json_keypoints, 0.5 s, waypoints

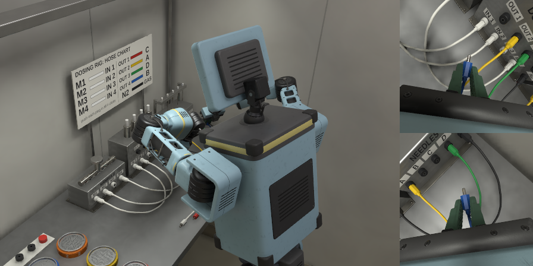R 598 -356 128, 49 -15 -86, -27 -96 1, 15. L 493 -19 129, 41 27 -87, 79 -59 19, 15. Base. Camera -715 1054 1218, 60 -62 -51, -70 -71 4
{"right": {"points": [539.3, -337.8, 231.6, 602.4, -338.7, 128.0, 592.9, -372.6, 128.5]}, "left": {"points": [443.4, -51.4, 233.7, 506.5, -29.2, 132.6, 478.9, -8.5, 126.0]}, "base": [0.0, 0.0, 0.000]}

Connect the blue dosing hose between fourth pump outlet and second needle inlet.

{"right": {"points": [568.4, -328.3, 233.0, 629.5, -322.0, 129.4, 628.8, -342.0, 129.7]}, "left": {"points": [498.6, -100.5, 236.2, 569.0, -99.6, 138.5, 558.0, -83.7, 132.8]}}
